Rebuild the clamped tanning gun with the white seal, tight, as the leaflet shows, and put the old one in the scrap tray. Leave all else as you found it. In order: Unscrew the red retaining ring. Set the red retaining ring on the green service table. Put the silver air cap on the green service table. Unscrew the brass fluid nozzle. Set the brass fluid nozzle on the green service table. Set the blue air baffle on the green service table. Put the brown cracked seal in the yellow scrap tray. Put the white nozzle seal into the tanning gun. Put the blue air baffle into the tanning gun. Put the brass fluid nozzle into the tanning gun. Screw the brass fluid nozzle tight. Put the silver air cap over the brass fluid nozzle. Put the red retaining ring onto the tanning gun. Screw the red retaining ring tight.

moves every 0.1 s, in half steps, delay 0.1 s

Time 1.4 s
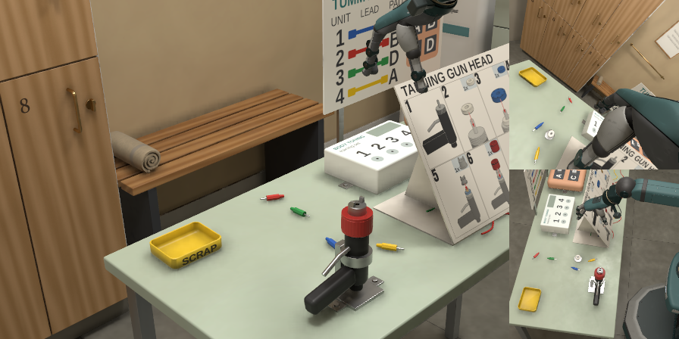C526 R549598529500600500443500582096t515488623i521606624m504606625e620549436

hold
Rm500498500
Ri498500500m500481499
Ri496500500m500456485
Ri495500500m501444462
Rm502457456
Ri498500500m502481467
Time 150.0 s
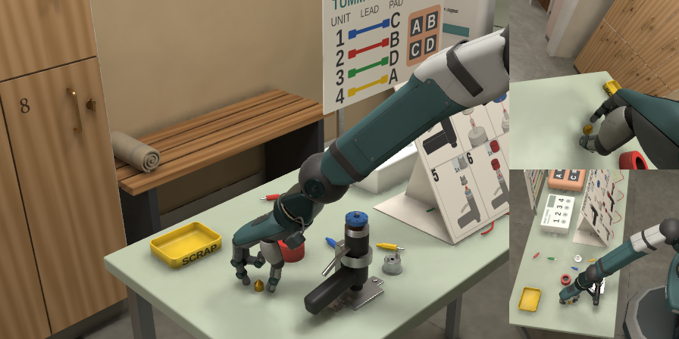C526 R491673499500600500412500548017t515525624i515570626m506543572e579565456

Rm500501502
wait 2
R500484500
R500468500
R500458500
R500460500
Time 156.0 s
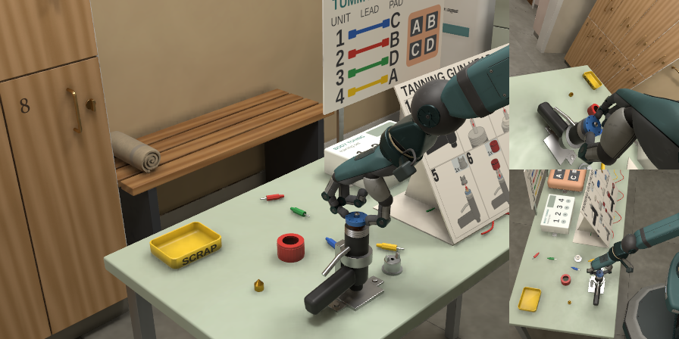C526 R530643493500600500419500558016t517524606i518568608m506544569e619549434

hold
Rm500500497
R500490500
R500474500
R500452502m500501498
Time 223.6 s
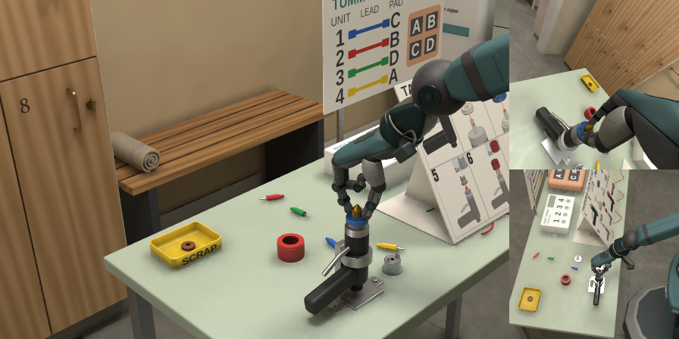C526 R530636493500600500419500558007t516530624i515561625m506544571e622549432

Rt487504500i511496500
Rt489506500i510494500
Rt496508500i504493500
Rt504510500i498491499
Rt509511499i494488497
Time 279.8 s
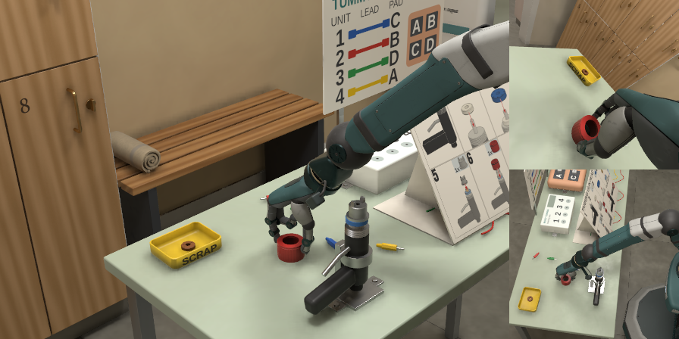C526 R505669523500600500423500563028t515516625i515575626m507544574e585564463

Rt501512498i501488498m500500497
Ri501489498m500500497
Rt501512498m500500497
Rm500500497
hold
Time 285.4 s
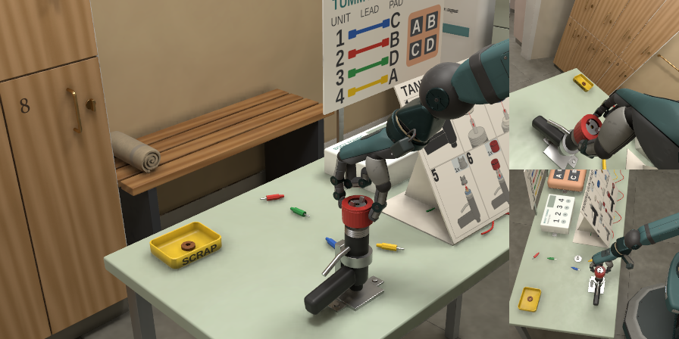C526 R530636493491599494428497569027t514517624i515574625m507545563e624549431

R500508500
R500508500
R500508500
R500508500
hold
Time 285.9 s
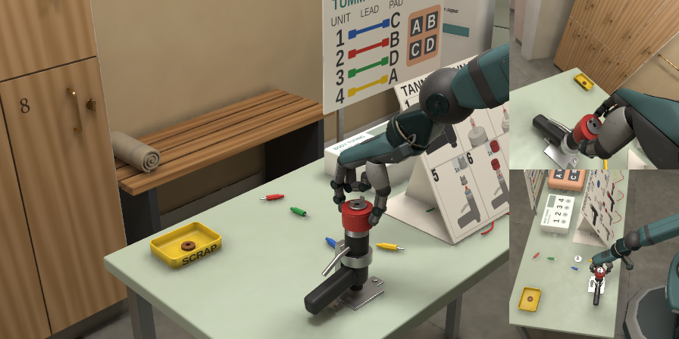C526 R530638493491599494428497569027t514517624i515574625m507545563e623549432

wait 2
Rt501505499i501494499
Rt499500500i500499500
Rt500498500i500502500
Rt500496500i500504500
Rt500490500i500511500m500499503
Ri500511500m500499506
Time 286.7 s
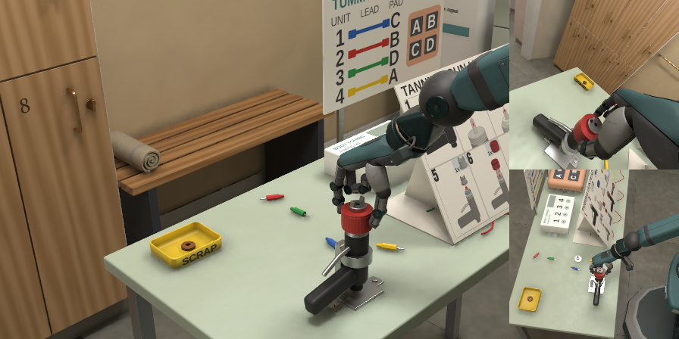C526 R530639493491599494428497569030t514515624i515577625m507545563e623549432

Rt501495500i500507500
Ri500501500m500500506
Rm499500506
Rm499500503
Rm499500504
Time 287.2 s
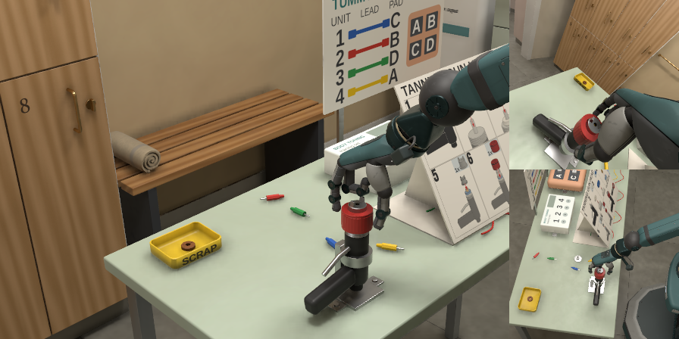C526 R530638493491599494428497569042t515508624i515586626m507544570e623549432

Rm500501504
R500502500500498498500m500501505
R498502500503492494500m500501505
R498500498505488493500m500500505
R498500498507484491500
R496500497507484491500
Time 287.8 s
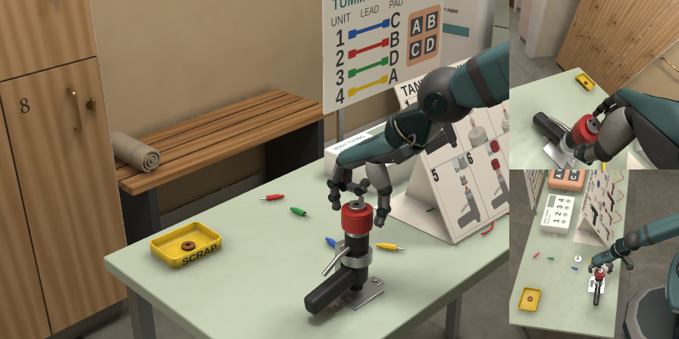C526 R530638493493600496425498567042t515508624i515586626m506544574e623549432

R496500499505486493500
R498500500503492494500m500500501
hold
hold
Rt500506501i500496500m500500498
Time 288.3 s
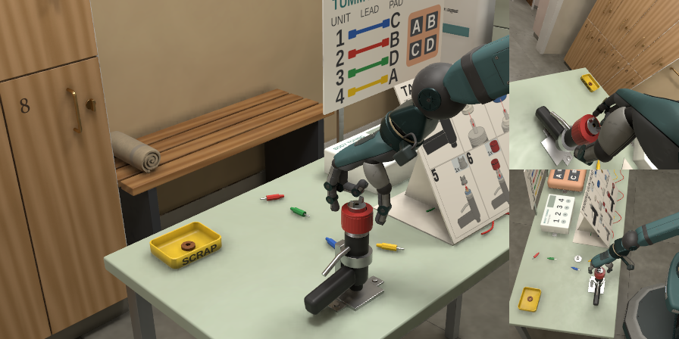C526 R530638493500600500419500558042t515508624i515586626m506544577e622549432

Rm500500497
Rt500505500i500496500
Rt500503500i500495500
Rt500502500i500495500
Rt500503500i500495500
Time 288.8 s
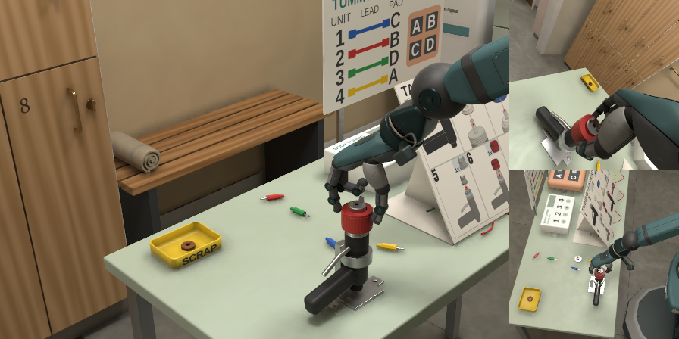C526 R530638493500600500419500558032t515514624i515580626m506543575e622549432

Rt500503500i500495500
Rt500504500i500495500
Rt500499500i500499500
Rt500504499i500496499m500500499
Rt500508499i500492499m500500497
Rt501511498i501489498
Rm500500497
Rt500512499i501488498m500500497
Rm500500497
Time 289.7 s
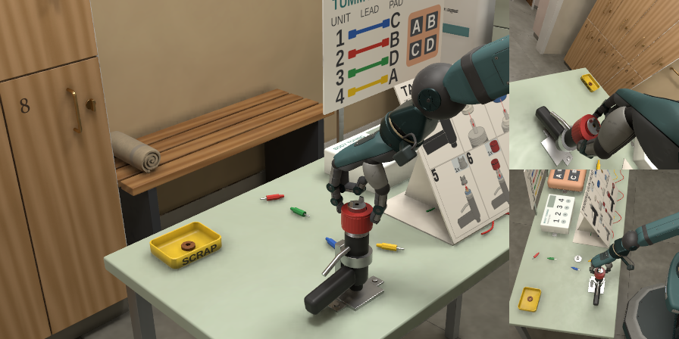C526 R530638493500600500419500558027t515517624i515574625m506543571e622549432

Ri501489498m500500497
Rm500500497
hold
Rt501511498m500500497
hold
Rm500500497
hold
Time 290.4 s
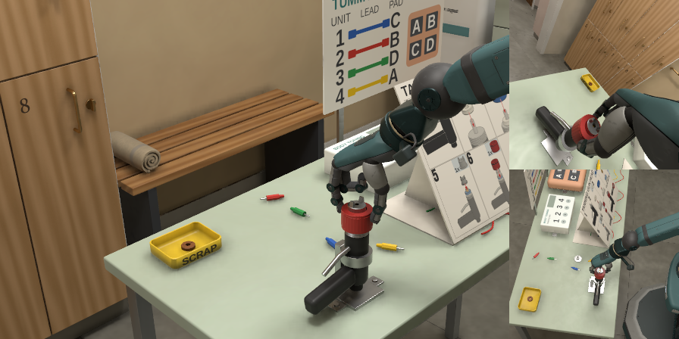C526 R530638493500600500419500558027t515517624i515574625m506544565e622549432

hold
Rm500501499
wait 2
Rt500505499i500495499m500499502
Rt500496500i500504500m500499503
Rt498495500i502505500m500499503
Rt491497500i510503500m500500503
Rt483503500i517497500
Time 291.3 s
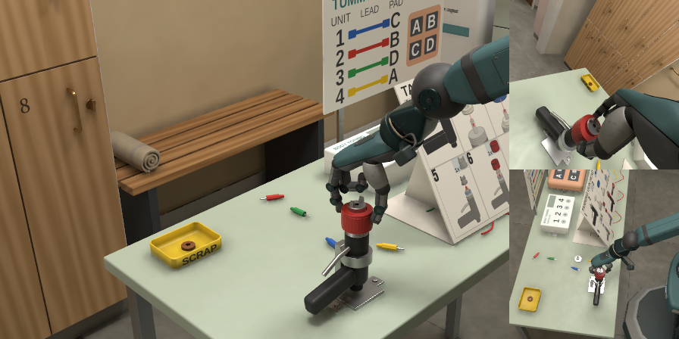C526 R530638493500600500419500558031t515514624i515577625m506543565e622549432

Rt480508500i520492500m500500502
Rt485510500i513491500m500500502
Rt495511500i504490500
Rt505513500i496488498
Rt509514500i493487497m500500501
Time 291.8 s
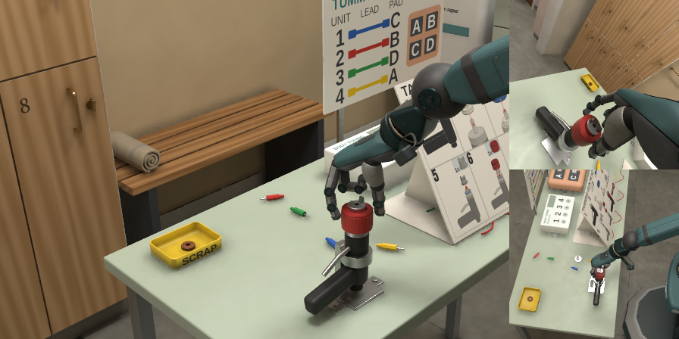C526 R530638493500600500419500558022t493520624i537571625m506543568e622549432

Rt510508501i493490498
Rt510507500i493491498
Rt511506500i492492498
Rt512506499i490493497
Rt514506499i489493497
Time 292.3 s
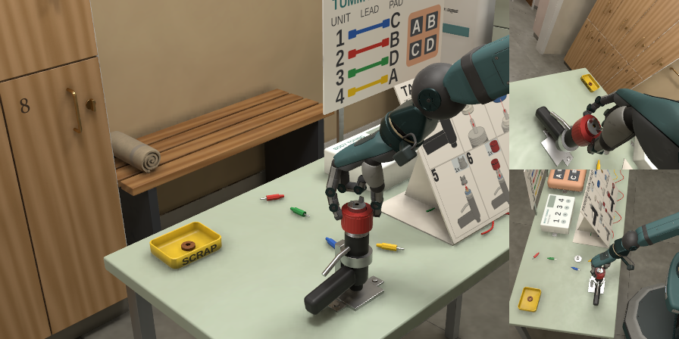C526 R530638493500600500419500558016t497524625i534567625m506543569e622549432

Rt515507498i489492497m500500501
Rt515509498i490491498
Rt513511498i491490498
Rt511512498
Rt505499500i496502500
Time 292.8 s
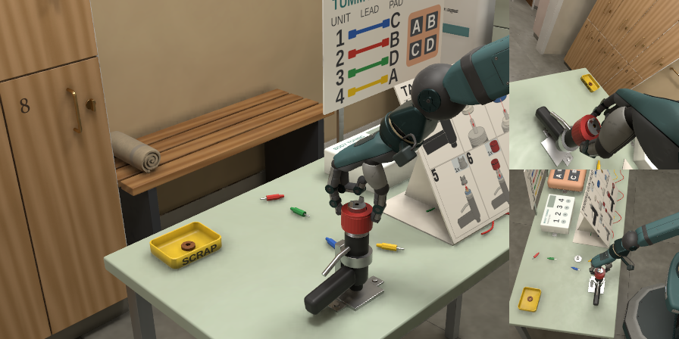C526 R530638493500600500419500558025t510518624i519573625m506543570e622549432

R500498500t503495500i498504500
Ri499505500
Rt494497500i505503500
Rt484501500i514499500
Rt478506500i521494500
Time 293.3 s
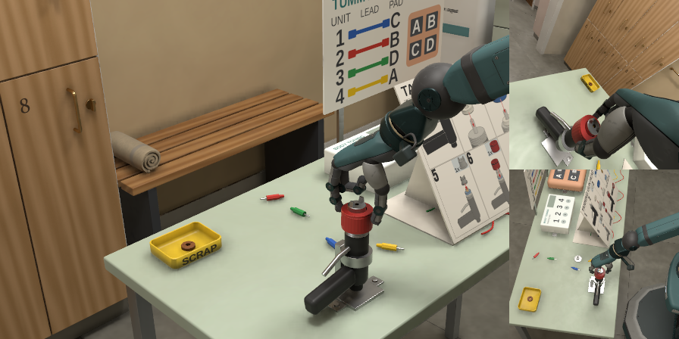C526 R530637493500600500419500558033t516513625i514578625m506543570e622549432

Rt480509499i519491500
Rt490511499i509490500
Rt501513500i500488499
Rt508514501i494487498
Rt511509501i493490498
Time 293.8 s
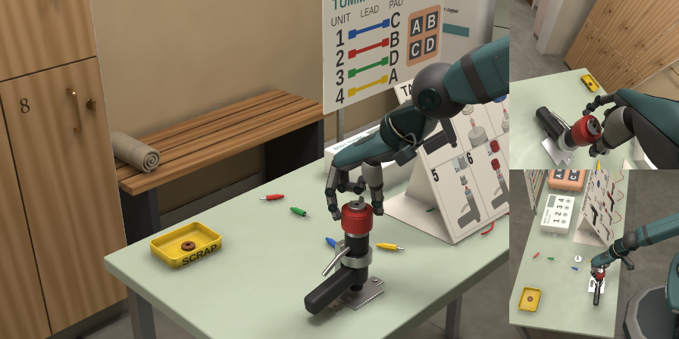C526 R530637493500600500419500558017t493524624i536568626m506543570e622549432

hold
Rt512507500i492492497
Rt512507499i491492497
Rt514507499i489493497
Rt515507498i489492497
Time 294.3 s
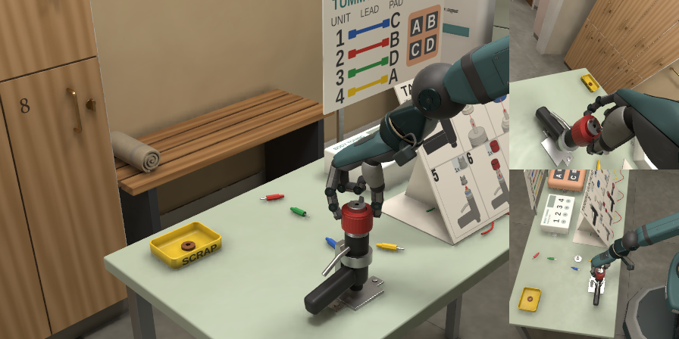C526 R530638493500600500419500558018t499523625i532569625m506543570e622549432

Rt515508498i489491497
Rt514510498i490490498
Rt512512498
Rt507499500i496501500
Rt504497500i498503500
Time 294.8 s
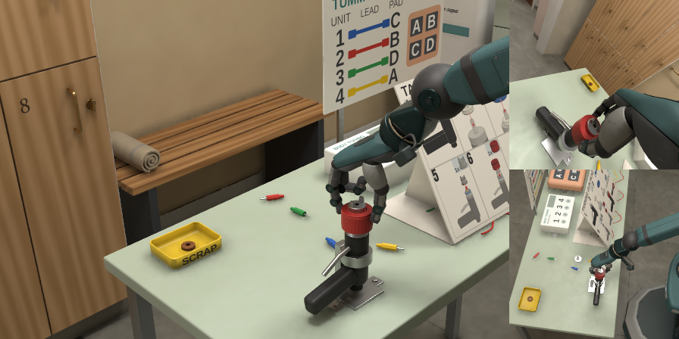C526 R530638493500600500419500558026t514518625i515574625m506543570e622549432

Rt503495500i499505500
Rt498496500i502504500
Rt488499500i510501500
Rt479504500i519495500
Rt478509499i521491500
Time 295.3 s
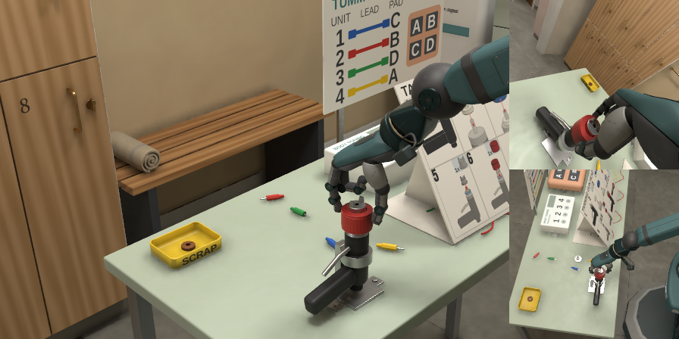C526 R530637493500600500419500558033t514513625i517579625m506543570e622549432

Rt485510499i513490500
Rt497512500i503489499
Rt506513500i495488498
Rt509513500i493488497
Rt510508501i493491498
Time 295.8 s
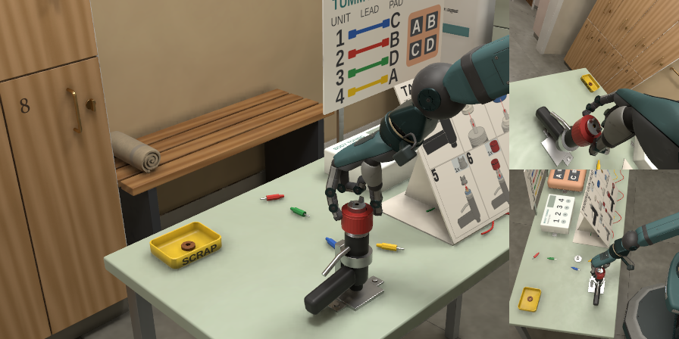C526 R530637493500600500419500558015t494525624i536567625m506543570e622549432

Rt511506501i493491498
Rt512506500i491492498
Rt514506499i490493497
Rt515507498i489493497
Rt516508498i489492497
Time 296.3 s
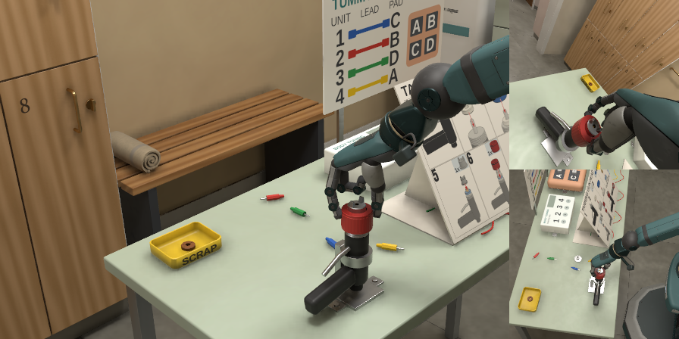C526 R530638493500600500419500558020t499522625i530570626m506543570e622549432

Rt515510498i490490498
Rt514512498i492489498
Rt511513498
Rt505499500i497502500
Rt503495500i499505500
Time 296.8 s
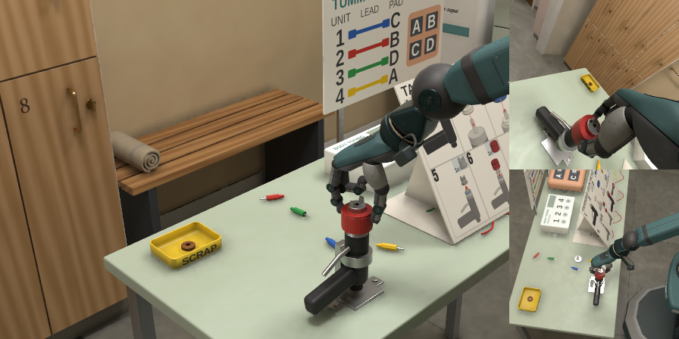C526 R530638493500600500419500558026t515517625i514574625m506543570e622549432

Rt501495500
Rt493497500i507502500
Rt483502500i516498500
Rt478508500i522493500
Rt482510499i517491500
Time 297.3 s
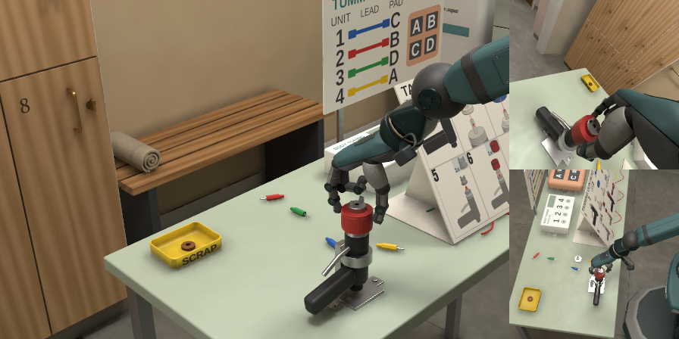C526 R530637493500600500419500558033t510512625i520578626m506543570e622549432

Rt492511499i507490499
Rt503513500i498488499
Rt508514501i493487498
Rt510508501
Rt510507501i493491498
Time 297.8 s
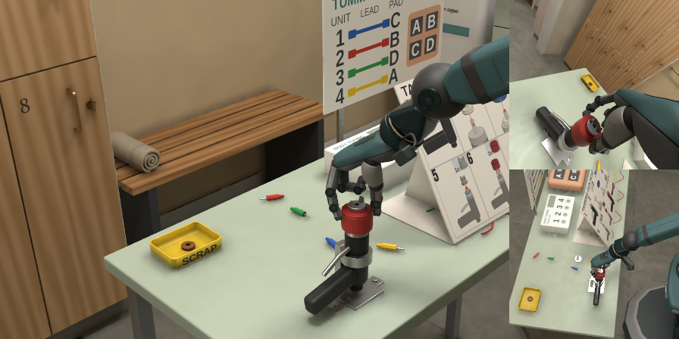C526 R530637493500600500419500558014t495526624i535566625m506543570e622549432

Rt511506500i492492498
Rt513506499i491493497
Rt514506498i490493497
Rt515507498i489492497
Rt515509498i489491498
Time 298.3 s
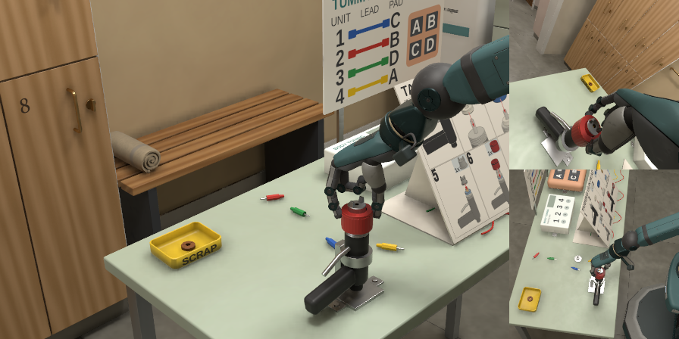C526 R530637493500600500419500558019t500522625i530570626m506543570e622549432

Rt514510498i490490498
Rt512512498
Rt506499500i496501500
Rt504496500i499504500
Rt502495500i499505500
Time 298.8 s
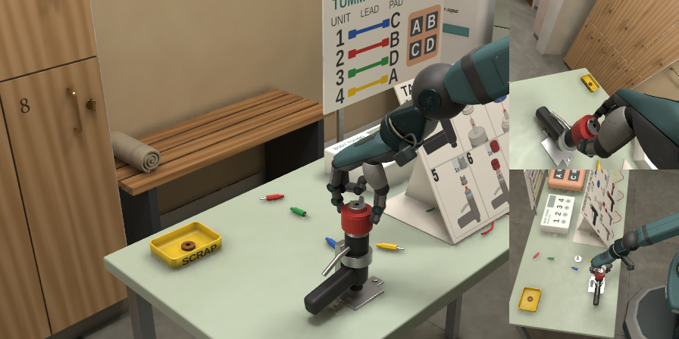C526 R530638493500600500419500558027t516517625i514574625m506543570e622549432

Rt496496500i503504500
Rt486500500i512500500
Rt478505500i520495500
Rt479509499i520491500
Rt488511499i512490499
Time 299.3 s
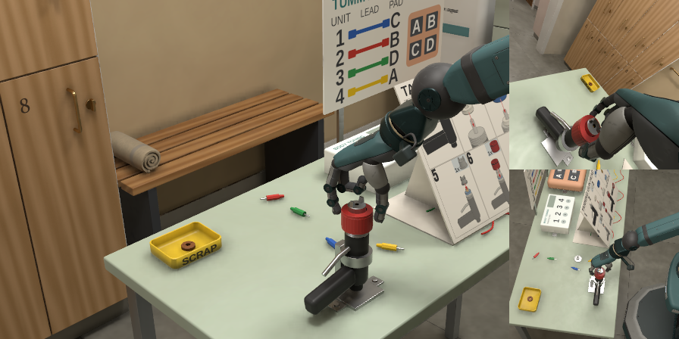C526 R530637493500600500419500558032t505514625i525577626m506543570e622549432

Rt499512500i502489499
Rt507514501i495487498
Rt509513500i493488498
Rt510507501i493491498
Rt511506500i492492498
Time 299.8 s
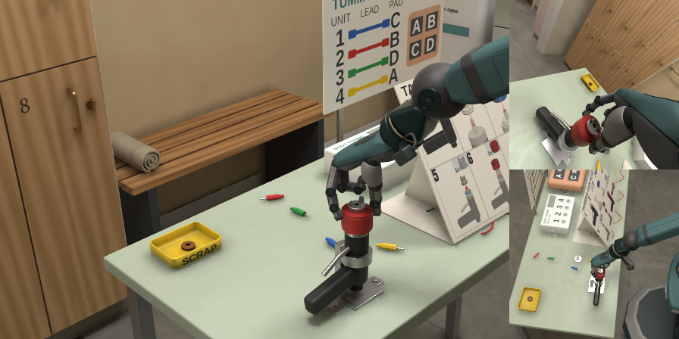C526 R530637493500600500419500558014t495526625i536566625m506543570e622549432

Rt512505500i490493498
Rt514506499i490493497
Rt515507498i489493497
Rt515508498i489492497
Rt514510498i490490498
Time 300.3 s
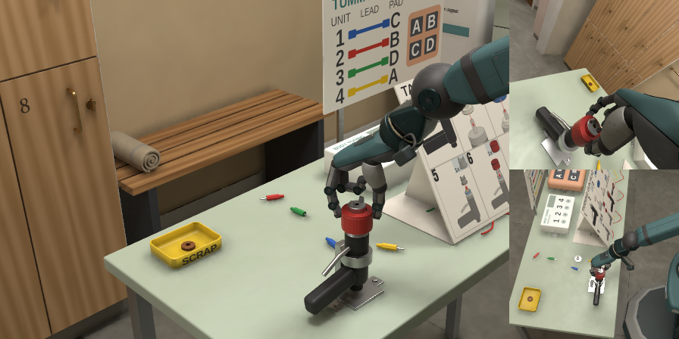C526 R530638493500600500419500558021t502521625i528571625m506543570e622549432

Rt513512498i493489498
hold
Rt504497500i497503500
Rt502495499i499505500
Rt499495500i501505500
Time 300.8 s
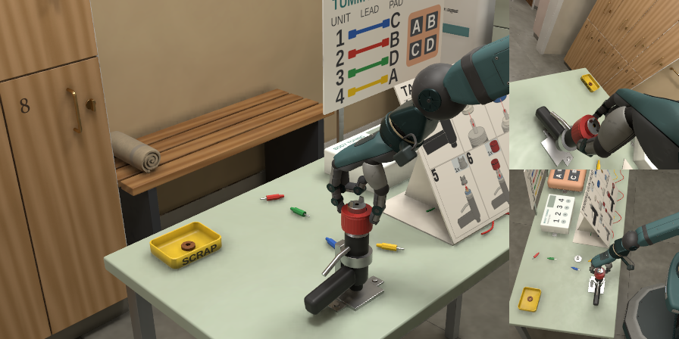C526 R530638493500600500419500558026t516518625i514574625m506543570e622549432

Rt491497500i509502500
Rt481503500i517497500
Rt477508500i521492500
Rt483510499i515491500
Rt495511500i506490499
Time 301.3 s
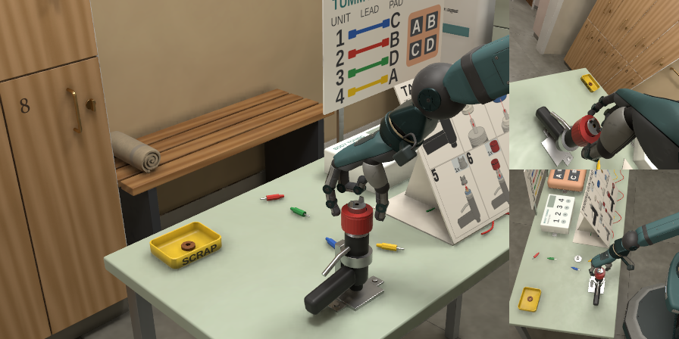C526 R530637493500600500419500558029t500515625i530576626m506543570e622549432

Rt505513501i497488499
Rt509514501i493487498
Rt510508501i493490498
Rt510507500i492491497
Rt511506500i491492498
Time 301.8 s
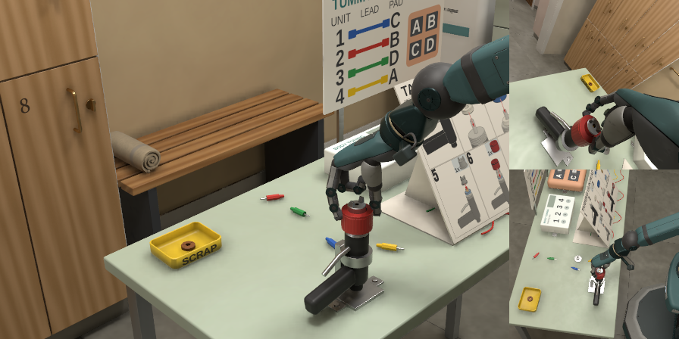C526 R530637493500600500419500558015t495525625i535567626m506543570e622549432

Rt513506499i490493497
Rt514507499i489492498
Rt515508498i489492497
Rt516510498i490490497
Rt514511498i491489498
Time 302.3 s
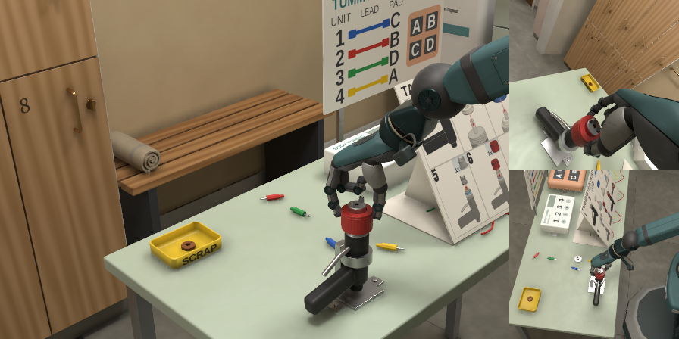C526 R530638493500600500419500558024t505519625i524573626m506543570e622549432

Rt512512498i495488498
Rt505499500i497501500
Rt502496500i499504500
Rt501495500i500505500
Rt494497500i505503500
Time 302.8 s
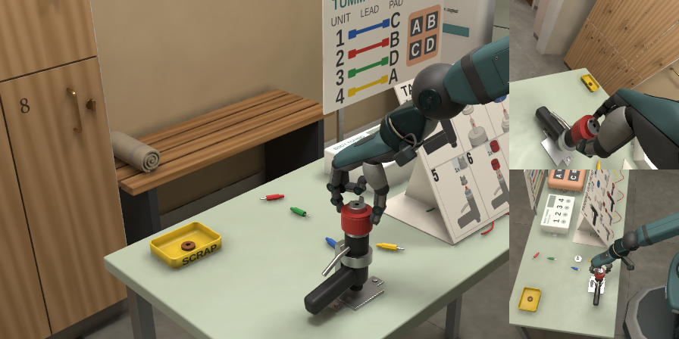C526 R530638493500600500419500558029t517516625i514576625m506543570e622549432

Rt484501500i514499500
Rt478506500i521493500
Rt480509499i519491500
Rt490511499i509490499
Rt501513500i499489499
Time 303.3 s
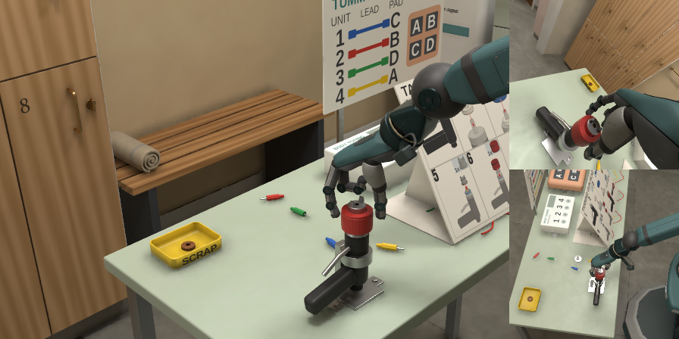C526 R530637493500600500419500558027t496517625i534573626m506543570e622549432

Rt508514501i493487498
Rt511509501
Ri493491498
Rt511506500i493492498
Rt512506499i491493497
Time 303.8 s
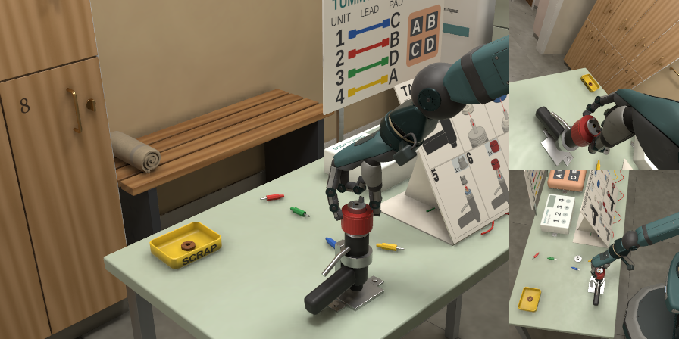C526 R530637493500600500419500558015t496525625i534567625m506543570e622549432

Rt514506499i490493497
Rt515507498i489493497
Rt516509498i489492498
Rt515510498i490490498
Rt513512498
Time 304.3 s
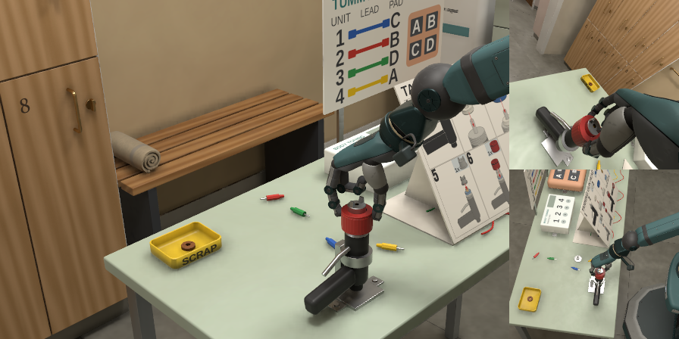C526 R530638493500600500419500558025t507518624i522573625m506543570e622549432

Rt507500500i496501500
Rt504497500i498503500
Rt502495500i499505500
Rt497496500i501503500
Rt488499500i510501500
